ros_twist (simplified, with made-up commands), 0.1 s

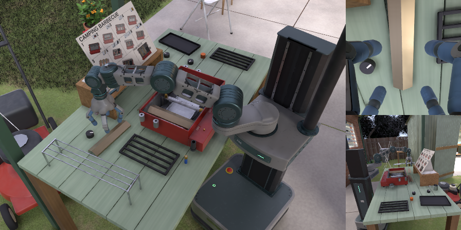R 493 -527 124, -1 1 -100, 60 80 0, 92, tips 0 -55 157, 55 0 157, 0 55 157, -55 0 157. Base. Camera 961 380 1167, -49 -50 -72, -71 71 -1

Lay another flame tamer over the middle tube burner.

twist: {linear: {x: 0.004, y: -0.002, z: -0.010}, angular: {x: 0.00, y: 0.00, z: 0.00}}
gripper: {position: 0.092}
thumb: {thumb_x: 0.000, thumb_y: 0.000, thumb_z: 0.000}
index: {index_x: 0.000, index_y: 0.000, index_z: 0.000}
middle: {middle_x: 0.000, middle_y: 0.000, middle_z: 0.000}
ring: {ring_x: 0.000, ring_y: 0.000, ring_z: 0.000}
cmd_vel: {linear: {x: 0.000, y: 0.000}, angular: {z: 0.00}}
